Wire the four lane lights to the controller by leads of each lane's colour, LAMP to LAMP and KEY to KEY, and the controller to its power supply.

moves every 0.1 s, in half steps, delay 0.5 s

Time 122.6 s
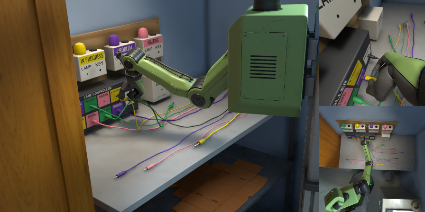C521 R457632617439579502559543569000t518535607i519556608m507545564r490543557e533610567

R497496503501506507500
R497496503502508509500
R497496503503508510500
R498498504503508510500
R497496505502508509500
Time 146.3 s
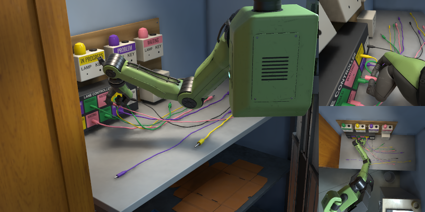C521 R447632604447583515569532565000t518535606i519556608m507544565r490542558e523610566

hold
hold
hold
Rt501507497i501494497m500500501
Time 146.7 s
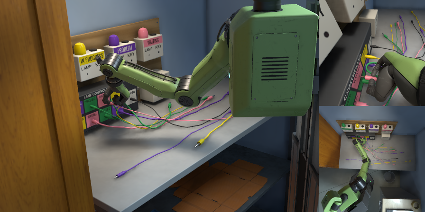C521 R444632607445582515569534563000t518535606i519556608m507544565r490542558e521608566

R497500500t501511495i502490494
R497500503t501512494i502489494m500501499r500501499
R495500504
R494500505i500488493r500501498
R492498506t502514492i500486491m500500499
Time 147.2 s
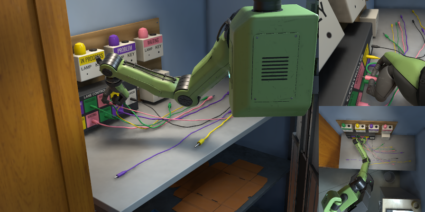C521 R444632607445582515569535564000t518535606i519556608m507544565r490542558e520608566

R494498505500500500500t503517490i500484489
Rt504519488i500482487
Rt505521486i503480485
R498502501t506523484i505478483
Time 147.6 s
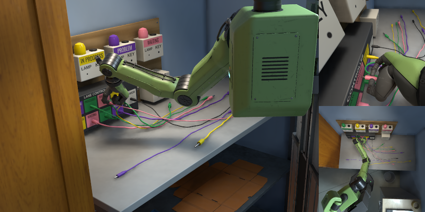C521 R443632608445582515569535563000t517536606i521556608m507545564r490543557e520607566

Rt506524484i505477482
hold
Rt506524483
hold
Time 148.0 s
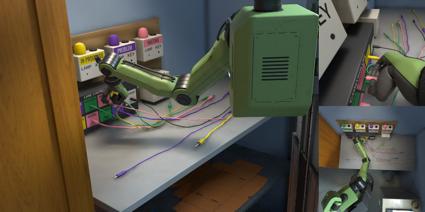C521 R442632608445582515569535563000t515536606i519556608m507545563r490543556e519607566

hold
R497500505498502501500
R492500509498504501500
R487500513497504503500
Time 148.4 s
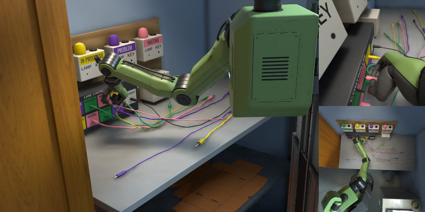C521 R442632608445582515569535564000t515536606i519556609m507545563r490543556e519607566

R486500514
R486500514498502501500
R483500517
R483500517500500503500
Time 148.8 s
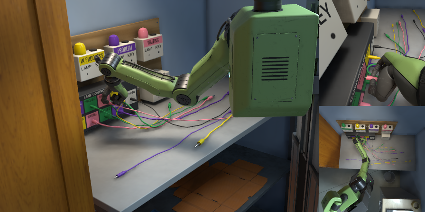C521 R442632608445582515569535563000t515536606i519556609m507545563r490543556e519607566

hold
hold
hold
R497502505500500500500t507523485i505477483
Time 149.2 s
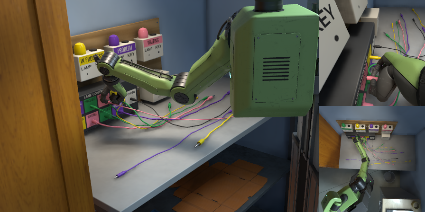C521 R441631609444582515570536561000t513537606i518556609m507545563r490543556e517605566

R500502500t506513494i503487490m500499503r500499503
R500502500t504499499i500503497m500500506r500497507
R503498500t503491500i498511499m500499510r500498506
R509488498502500499500t503489501i498512500m500499508r500499506
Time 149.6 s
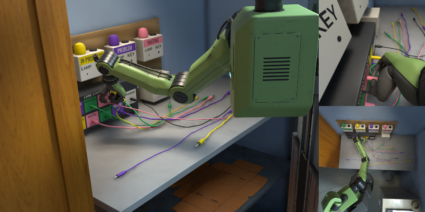C521 R440631610444581515570537561000t513537606i518556609m507545563r490543556e516605566

R520476493503502497500t502489502i498512501m500499504r500500505
R529472488505502496500t501496501i499507500m500500502
R534472485505502496500
R531476481505502496500i500498500
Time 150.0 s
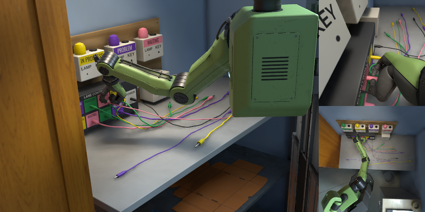C521 R440632610444581516570537561000t515536606i519557607m507544567r490541560e517605566

R526482484t499501499
R516490491502500499500
hold
R500500500500500500500i500499500
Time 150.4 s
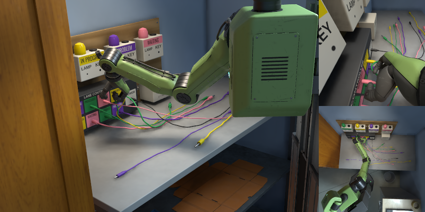C521 R444628609445582518571535561016t518525607i517570608m507543573r490541566e519606568

hold
hold
hold
R506476495509496508500t500498500i500502500
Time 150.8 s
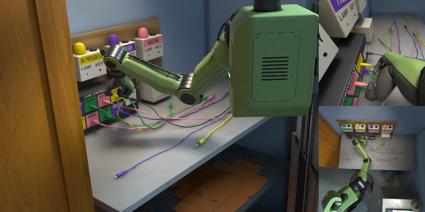C521 R450624606447582520572532562014t517527606i517568608m507543574r490541566e523607569

R514454488518490516500
R528456474523482518500
R539472459526472515500
R548498442526460509500
R555520428525452502500
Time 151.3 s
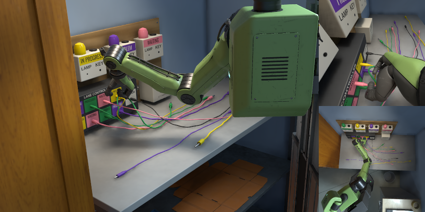C521 R450624606447582520572532561013t517527606i517567608m507543574r490541566e523607569

R559534421522446495500
R560538419519442492500
R556540417517440489500
R552540419514440486500
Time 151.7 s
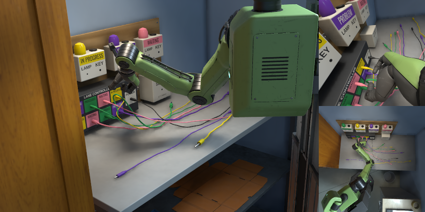C521 R455615601435572525560529575016t517525606i517569608m507543574r490541566e535609573

R552540422513440484500
R551540424508440485500
R549538428504442486500
R547536435498446488500
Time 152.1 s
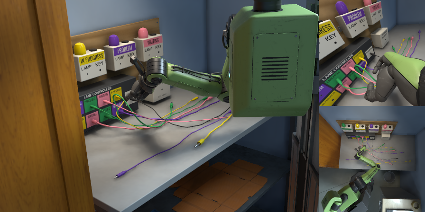C521 R467621585429570510527514595016t517525606i517569608m507544574r490541566e560609578

R542532444494454490500
R537526454490462488500
R530520461490470488500
R523516468491476489500
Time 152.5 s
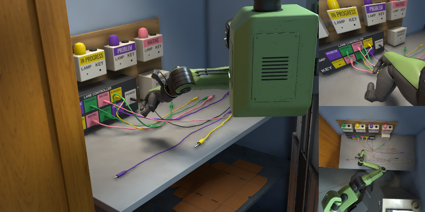C521 R477628570436576490489504599016t517525606i517569608m507543574r490541566e578598584

R513510481494486492500
hold
hold
hold
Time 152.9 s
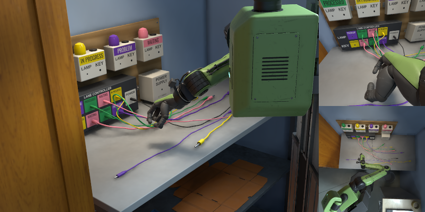C521 R488635555452580465452509587016t517525606i517569608m507543574r490541566e580578595

B496500500
B483500500
B468500500
B457500500
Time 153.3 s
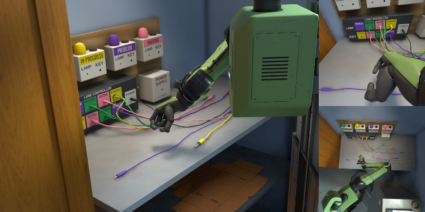C521 R492638550461581456443516581016t517525606i517569608m507544574r490541566e574568599

B457500500
R502498499 B467500500
B484500500
B497500496
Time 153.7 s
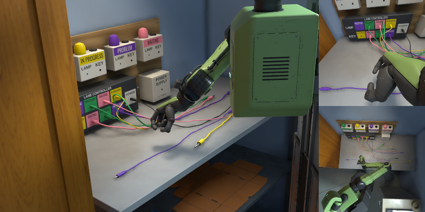C521 R492638550461581456443516581016t517525606i517569608m507544574r490541566e576567599

B502500489
B502500478
B500500468
B500500459
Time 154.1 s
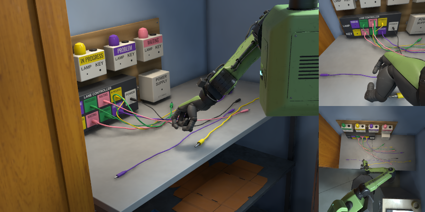C521 R512637549460581456443516581016t517525606i517569608m507543574r490541566e593568598

B500500451
B500500444
R500500500 B500500437
R503500500 B500500432
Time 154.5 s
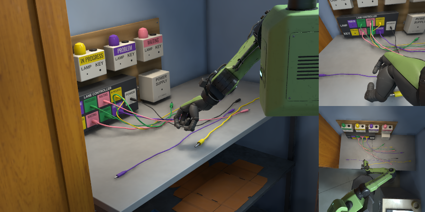C521 R513638551460581458446516582016t517525606i517569608m507544574r490541566e597567598

B500500426
B500500422
B500500419
B500500417
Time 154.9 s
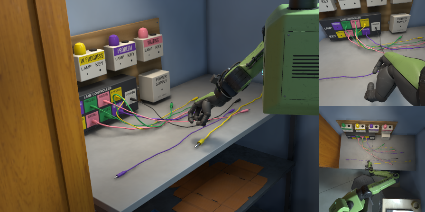C521 R525638562454581464458516589016t517525606i517569608m507543574r490541566e614567596

R500500500500502500500 B500500416
B500500416
B500500418
B500500421
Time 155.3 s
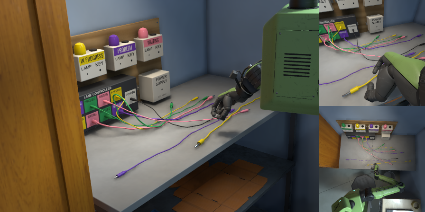C521 R546638574447581474478516596016t517525606i517569608m507543574r490541566e640567588

B500500424
B500500429
B500500435
B500500441
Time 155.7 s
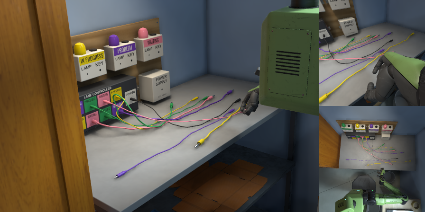C521 R569638582443581486499516599016t517525606i517569608m507544574r490541566e668568573

B500500448
B500500456
B500500465
R497498500 B500500474
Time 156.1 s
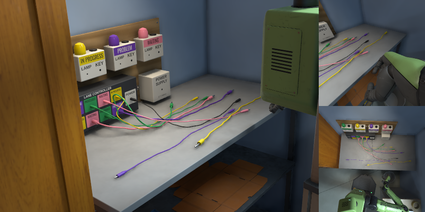C521 R598638584441581501524516596016t517525606i517569608m507543574r490541566e688568554

R497498500500498500500 B500500483
hold
B508500499
B523500501
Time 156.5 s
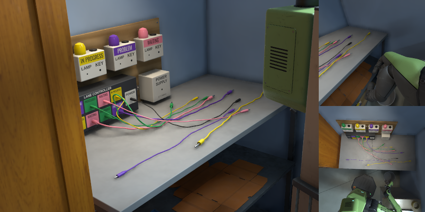C521 R614638582442581510538516591016t517525606i517569608m507543574r490541566e700568538

B536500500
B539500500
B532500500
B516500501
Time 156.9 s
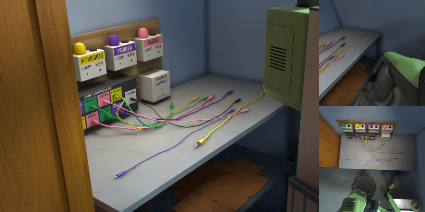C521 R622637580443581513544516589016t517525606i517569608m507543574r490541566e703567532

B503500504
B498500512
B499500522
B500500532
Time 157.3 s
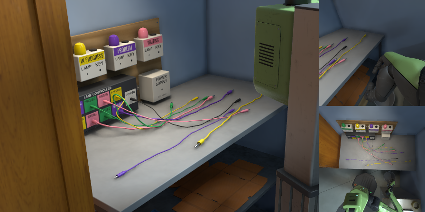C521 R616638592443581513544516589016t517525606i517569608m507543574r490541566e698568543

R497502505 B500500540
B500500548
R500498497 B500500556
B500500563
